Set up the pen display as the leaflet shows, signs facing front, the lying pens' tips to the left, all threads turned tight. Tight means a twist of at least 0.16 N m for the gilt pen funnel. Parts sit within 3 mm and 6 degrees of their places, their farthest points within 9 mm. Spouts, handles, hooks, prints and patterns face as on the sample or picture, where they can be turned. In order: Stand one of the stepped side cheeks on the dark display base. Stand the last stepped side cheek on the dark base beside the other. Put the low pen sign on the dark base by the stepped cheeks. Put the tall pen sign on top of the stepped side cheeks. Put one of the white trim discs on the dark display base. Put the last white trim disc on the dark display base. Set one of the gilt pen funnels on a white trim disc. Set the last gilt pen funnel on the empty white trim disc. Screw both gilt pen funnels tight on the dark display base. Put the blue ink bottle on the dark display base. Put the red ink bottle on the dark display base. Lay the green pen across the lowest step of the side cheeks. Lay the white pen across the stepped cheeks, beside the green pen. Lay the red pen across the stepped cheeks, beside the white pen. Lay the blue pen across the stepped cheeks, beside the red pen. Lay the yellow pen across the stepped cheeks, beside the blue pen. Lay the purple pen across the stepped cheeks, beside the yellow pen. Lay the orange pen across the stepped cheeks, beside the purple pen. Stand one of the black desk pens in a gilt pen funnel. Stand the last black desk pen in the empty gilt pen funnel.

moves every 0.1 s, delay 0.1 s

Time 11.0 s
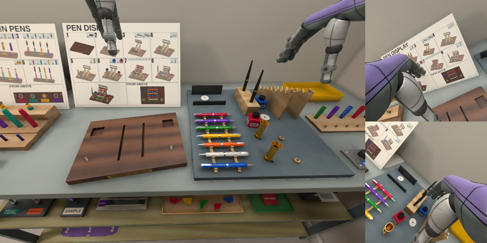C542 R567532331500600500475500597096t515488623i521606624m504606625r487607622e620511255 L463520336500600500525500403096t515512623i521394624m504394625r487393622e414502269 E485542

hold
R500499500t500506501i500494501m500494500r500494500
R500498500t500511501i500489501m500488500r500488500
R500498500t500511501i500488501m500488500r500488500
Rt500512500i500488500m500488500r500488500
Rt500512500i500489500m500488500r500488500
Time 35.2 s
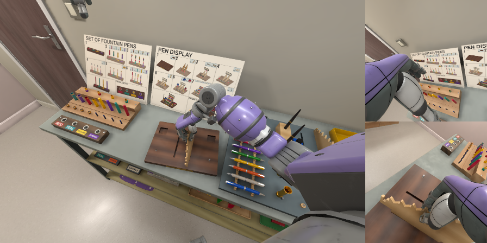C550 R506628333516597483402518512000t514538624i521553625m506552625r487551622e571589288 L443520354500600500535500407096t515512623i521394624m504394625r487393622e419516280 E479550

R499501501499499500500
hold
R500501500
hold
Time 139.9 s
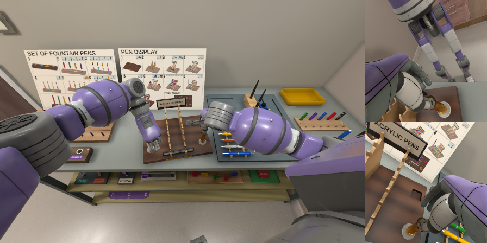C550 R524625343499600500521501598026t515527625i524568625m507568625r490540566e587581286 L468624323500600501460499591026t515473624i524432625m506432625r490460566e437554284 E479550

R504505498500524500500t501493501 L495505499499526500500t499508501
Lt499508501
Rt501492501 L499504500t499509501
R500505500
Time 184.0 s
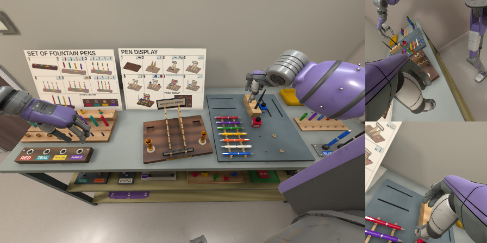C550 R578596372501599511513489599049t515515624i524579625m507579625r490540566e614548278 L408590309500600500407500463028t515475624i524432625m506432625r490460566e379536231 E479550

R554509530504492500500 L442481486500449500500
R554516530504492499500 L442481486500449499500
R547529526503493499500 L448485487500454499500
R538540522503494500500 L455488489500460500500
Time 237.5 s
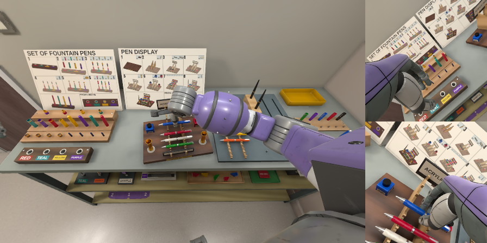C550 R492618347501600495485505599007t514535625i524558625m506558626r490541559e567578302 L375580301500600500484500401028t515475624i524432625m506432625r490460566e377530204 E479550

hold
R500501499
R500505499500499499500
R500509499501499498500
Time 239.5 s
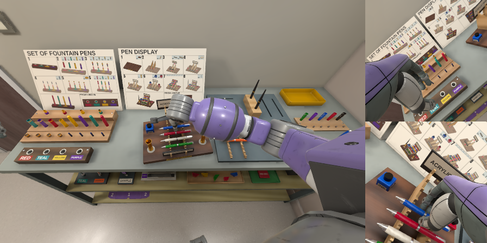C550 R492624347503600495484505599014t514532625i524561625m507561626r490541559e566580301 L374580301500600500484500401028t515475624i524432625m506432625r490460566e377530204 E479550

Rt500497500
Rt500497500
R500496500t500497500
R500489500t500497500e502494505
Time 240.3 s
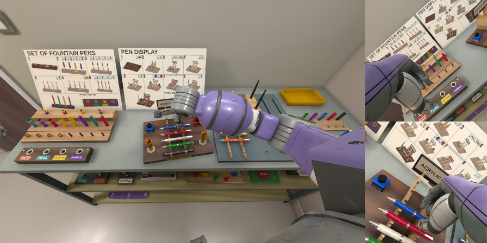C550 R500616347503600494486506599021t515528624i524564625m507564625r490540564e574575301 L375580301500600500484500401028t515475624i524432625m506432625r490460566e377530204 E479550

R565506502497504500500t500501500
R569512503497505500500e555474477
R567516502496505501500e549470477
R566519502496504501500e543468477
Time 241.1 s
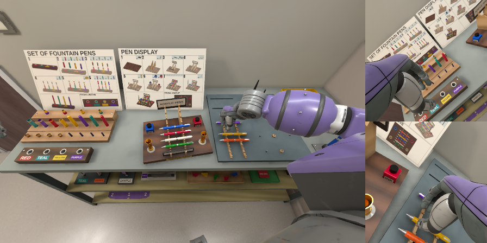C550 R553629348500599486499514599021t515529624i524564625m507565625r490540566e608553284 L374580301500600500484500401028t515475624i524432625m506432625r490460566e377530204 E479550

R520508501
hold
R501501500
hold
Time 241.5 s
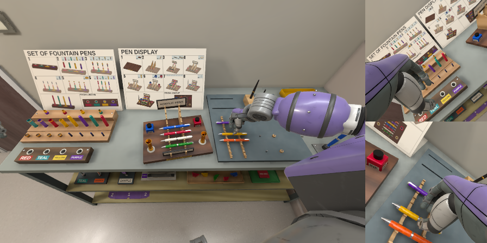C550 R559631348500599485500515599021t515529624i524564625m507565625r490540566e610551283 L374580301500600500484500401028t515475624i524432625m506432625r490460566e377530204 E479550

hold
R501507499
R501515498499501500500
R501519497
R500517498t500502500i500497500m500498500
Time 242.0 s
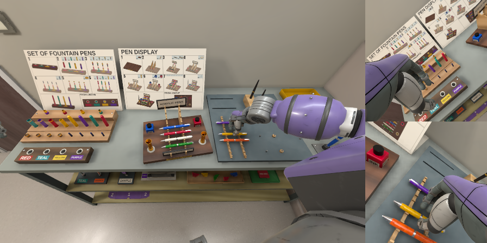C550 R559636348500599484501516599021t515529624i524564625m507565625r490540566e609554283 L374580301500600500484500401028t515475624i524432625m506432625r490460566e377530204 E479550

R500510499t500505500i500495500m500495500
Ri500495500
Rt500504500i500495500m500495500
Rt500504500i500495500m500495500
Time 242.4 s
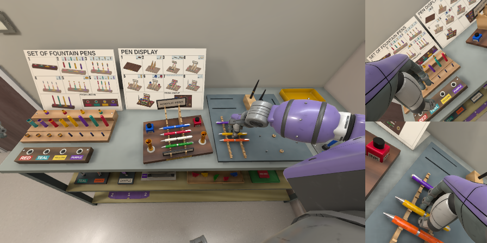C550 R559639348500599484501516599011t515534624i524559626m507560625r490540566e608555283 L374580301500600500484500401028t515475624i524432625m506432625r490460566e377530204 E479550

Rt500504500i500494500m500495500
Rt500501500i500498500m500499500
Rt500506498i499497499m499498499r500500499
R500499499r500500497
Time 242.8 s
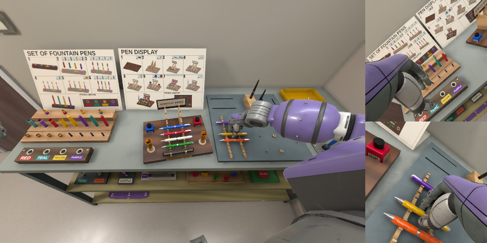C550 R559639348500599484501516599009t515534625i524557626m507558626r490540566e608555283 L374580301500600500484500401028t515475624i524432625m506432625r490460566e377530204 E479550

R498494499t501509497i499495498m500496498
R494487500t501507498r500500497
R480478502500498500500r500500497
R464472503500497500500
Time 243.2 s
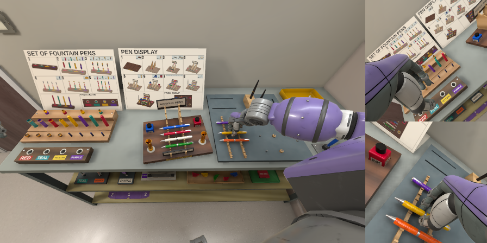C550 R555633348500599484500516599007t515534624i524556626m507557625r490541562e608555284 L374580301500600500484500401028t515475624i524432625m506432625r490460566e377530204 E479550

R449469504500497500500
R440470504500496500500m499496499r500501498
R436473504500495500500e463525527
R436477503500496500500e457523528
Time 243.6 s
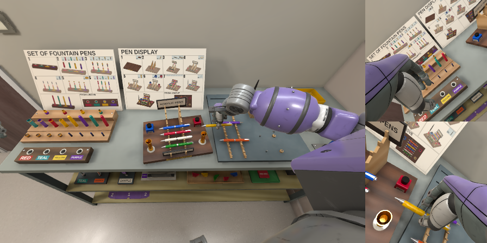C550 R528620349501599484493516598007t515534624i524556626m506557626r490541559e597564292 L374580301500600500484500401028t515475624i524432625m506432625r490460566e377530204 E479550

R433479503501496500500e451521529
R433481504500496500500
R436487504500495500500
R441493503500495500500
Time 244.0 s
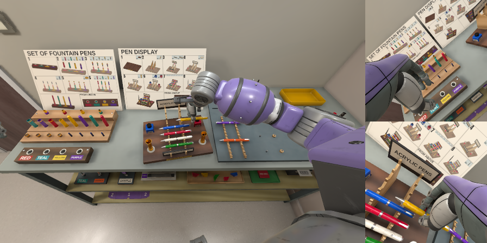C550 R504614351502599484488516598007t515534624i524556626m506557626r490541559e575571304 L374580301500600500484500401028t515475624i524432625m506432625r490460566e377530204 E479550

R459504502
R476510501
R491509500
R499503500501499501500
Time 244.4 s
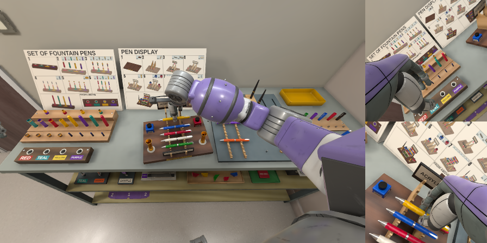C550 R492616351503599484485516598007t515534624i524556626m506557626r490541559e563574306 L375580301500600500484500401028t515475624i524432625m506432625r490460566e377530204 E479550

R500501500
hold
R500501500
R500504502
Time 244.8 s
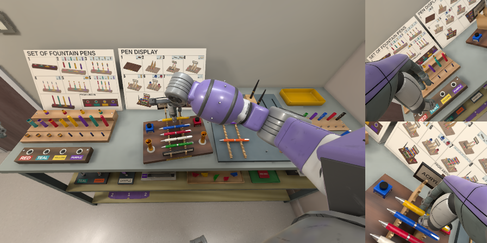C550 R491616351502599485484515598007t515534624i524556626m506557626r490541559e564574306 L374580301500600500484500401028t515475624i524432625m506432625r490460566e377530204 E479550

R499508505
R499509504
R499508502
R500507501
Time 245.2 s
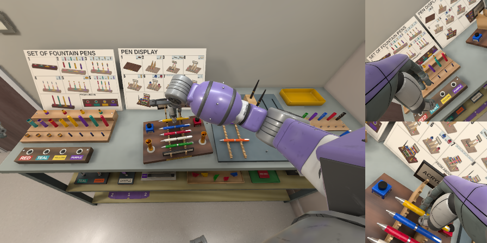C550 R491620353502599485484515598007t515534624i524556626m506557626r490541559e563575306 L374580301500600500484500401028t515475624i524432625m506432625r490460566e377530204 E479550

R500506500
R500504500
hold
R500500500
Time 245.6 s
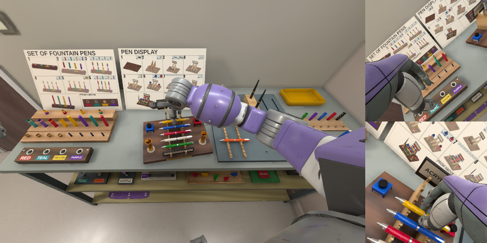C550 R491621353502599485484515598007t515534624i524556626m506557626r490541559e563576305 L374580301500600500484500401028t515475624i524432625m506432625r490460566e377530204 E479550

hold
Rt501505499i499497499
Rt500502500i500499500m500499500
Rt500499500i500501500m500501500
Ri500501500m500502500
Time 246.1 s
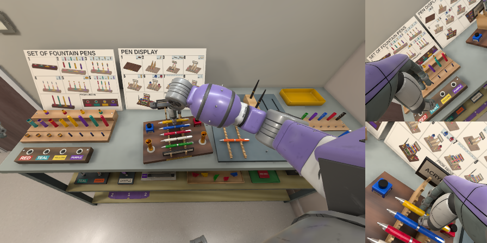C550 R491621353502599485484515598009t515533625i524557626m506557626r490541559e563576305 L374580301500600500484500401028t515475624i524432625m506432625r490460566e377530204 E479550

Rt500498500i500502500m500502500
Rt500498500i500503500m500503500
Rt500497500
Rt500499500i500503500m500503500r500500501
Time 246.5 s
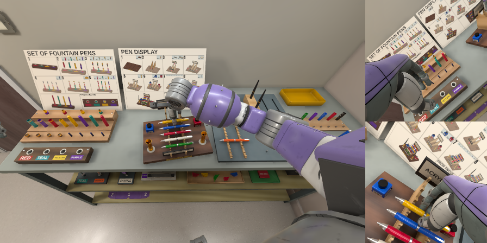C550 R491621353502599485484515598013t515531625i524560626m506560626r490541559e563576305 L374580301500600500484500401028t515475624i524432625m506432625r490460566e377530204 E479550

hold
Rt500499500
R500499500
R500493500
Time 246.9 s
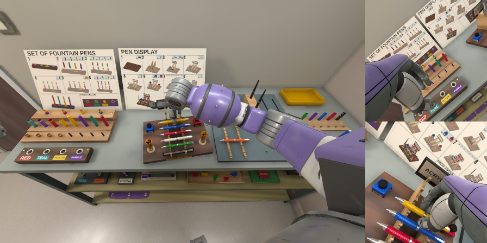C550 R491621353502599485484515598016t515531624i524562626m506562626r490541560e563576305 L374580301500600500484500401028t515475624i524432625m506432625r490460566e377530204 E479550

R501485501t500497500i500503500m500502500
R505476502t500499500r500499503
R513470503r500499505
R531473506499502499500r500499505e525483503
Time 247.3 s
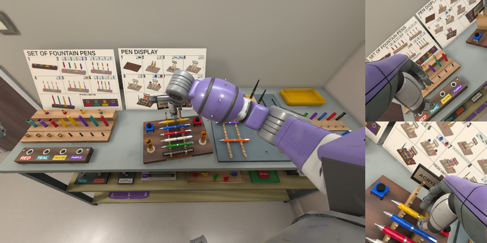C550 R494612354502599485484515598020t515529625i524565626m506564626r490541562e565573307 L375580301500600500484500401028t515475624i524432625m506432625r490460566e377530204 E479550

R550482510499504499500 L500500500
R560496511499504500500m500500499
R564508511499504500500r500500501
R562518512499504500500
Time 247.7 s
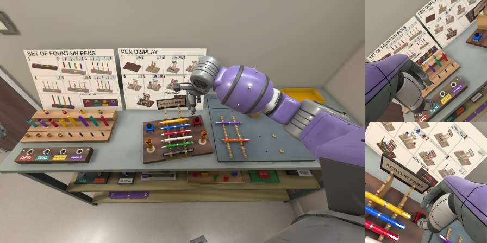C550 R520610358502599484491516598020t515529625i524565626m506564625r490540566e583567302 L374580301500600500484500401028t515475624i524432625m506432625r490460566e377530204 E479550

R561523512499505500500
R560528511499505500500
R557530510500504500500e527487482
R554532510500503500500
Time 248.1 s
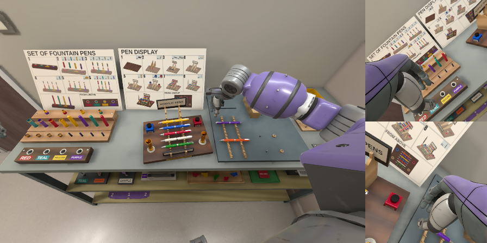C550 R545622363500598483497517598020t515529625i524565626m506564625r490540566e597562294 L374580301500600500484500401028t515475624i524432625m506432625r490460566e377530204 E479550

R549531509500503500500
R537525507500503500500
R523515504
R510507502
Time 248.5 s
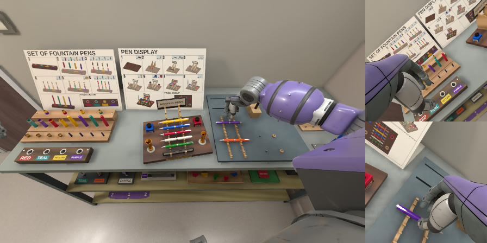C550 R558630365499598482500518598020t515529625i524565626m506564625r490540566e601560290 L374580301500600500484500401028t515475624i524432625m506432625r490460566e377530204 E479550

R502502500
hold
hold
R499508499
R499515498500501499500
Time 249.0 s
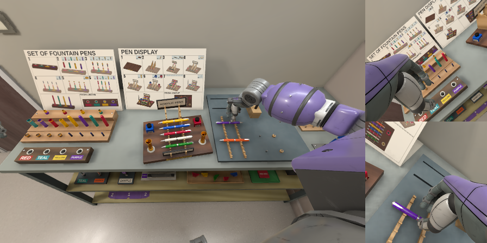C550 R559631366500599483500517599020t515529625i524565626m506564625r490540566e601561290 L374580301500600500484500401028t515475624i524432625m506432625r490460566e377530204 E479550

R499518497
R500516498t500503500i500495499m500498500
R500509499t500506500i500493499m500496500
R500503499m500496501
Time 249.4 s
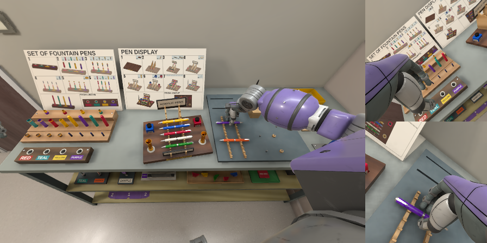C550 R559638364500598483501517598015t515532625i524561625m506562625r490540566e599564289 L374580301500600500484500401028t515475624i524432625m506432625r490460566e377530204 E479550

Rt500505500i500495500m500495500
Rt500505500i500499500m500495500
Rt500500499i499501500m500494500
Rt501504498i499498499m500498499
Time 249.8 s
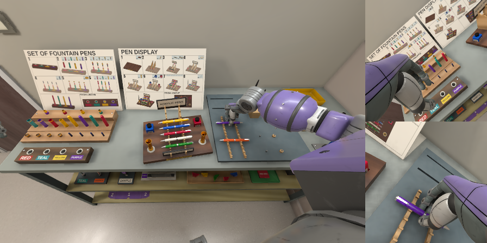C550 R559638364500599483501517599009t515534625i524559626m506559626r490540566e599564289 L374580301500600500484500401028t515475624i524432625m506432625r490460566e377530204 E479550

Rt501507498i499495499m500498498r500500497
R500499500i500496499
R499494499500498500500m500497498r500500497
R496487496500494500500r500500497
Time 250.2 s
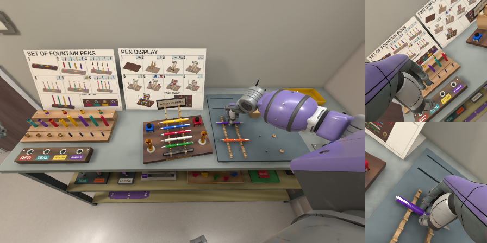C550 R559638364501598483500517598008t515535625i524558625m507559625r490540563e600563289 L374580301500600500484500401028t515475624i524432625m506432625r490460566e377530204 E479550

R488480488500481500500
R478476479499467500500i499497499r500501498
R470476472499455500500
R465478471499448500500
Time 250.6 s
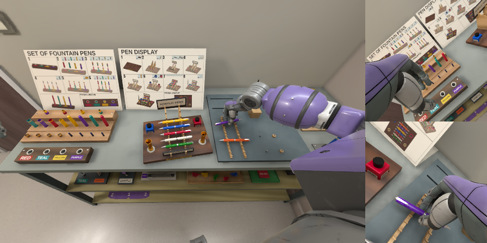C550 R552630358507598483468518593008t515535625i524558625m507558625r490541560e604557288 L374580301500600500484500401028t515475624i524432625m506432625r490460566e377530204 E479550

R461480474500444501500r500501498
R461482477500443501500
R461485482499444500500
R460485486499444500500
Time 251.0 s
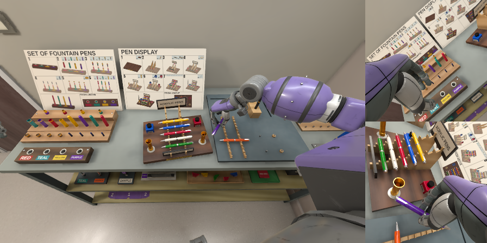C550 R537622348516598493411518542008t515535625i524558625m507558625r490542559e601557293 L374580301500600500484500401028t515475624i524432625m506432625r490460566e377530204 E479550

R458486490499443500500
R459487494499443500500
R459489499499442500500
R459490503500443500500
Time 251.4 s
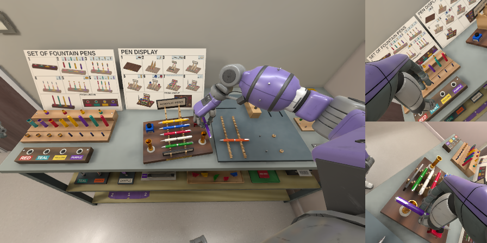C550 R520616345517598506409518463008t515535625i524558625m507558625r490542558e582563305 L374580301500600500484500401028t515475624i524432625m506432625r490460566e377530204 E479550

R458491508500443500500
R458493512500444500500
R460495516500447499500
R462497518500450499500
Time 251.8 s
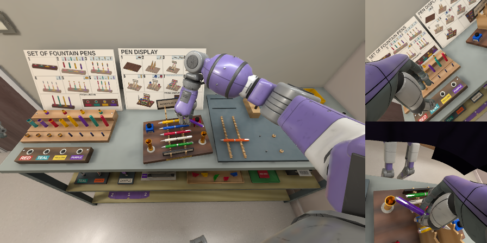C550 R502613349506599515466516408008t515535625i524558625m507558625r490542558e552559317 L374580301500600500484500401028t515475624i524432625m506432625r490460566e377530204 E479550

R471499516501462500500
R482501511501476500500
R492502506501487500500
hold
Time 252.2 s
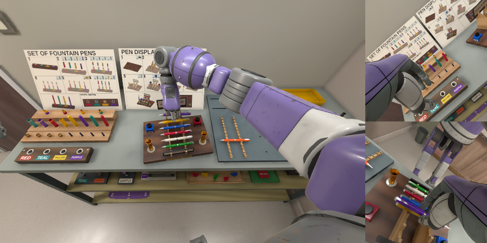C550 R491613355498599516514517402008t515535625i524558625m507558625r490542558e533554319 L374580301500600500484500401028t515475624i524432625m506432625r490460566e377530204 E479550

hold
hold
R498504503500501499500m499498499
R497508506
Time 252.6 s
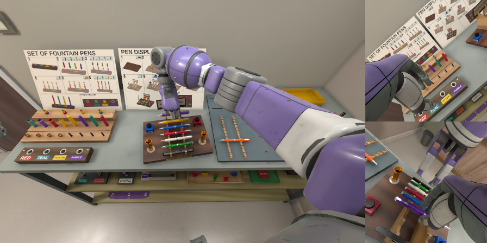C550 R491613355497599517515517403008t515535625i524558625m507558625r490542558e532554318 L374580301500600500484500401028t515475624i524432625m506432625r490460566e377530204 E479550

R497510507500501499500
R498509506500501499500
R499507503
R499506501
